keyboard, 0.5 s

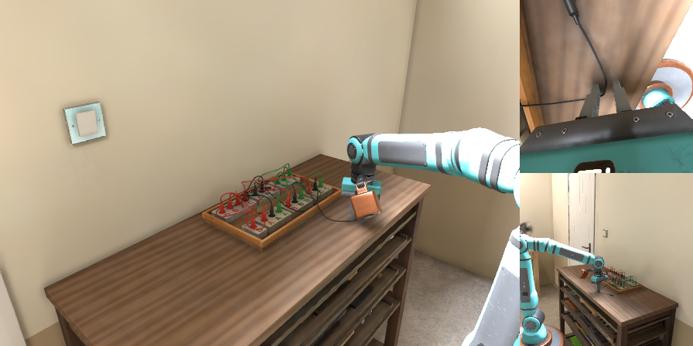R 295 616 1035, 0 100 0, 96 0 -28, 24. Base. Camera 632, -1 41 91, 100 1 0

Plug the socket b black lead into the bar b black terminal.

> r32
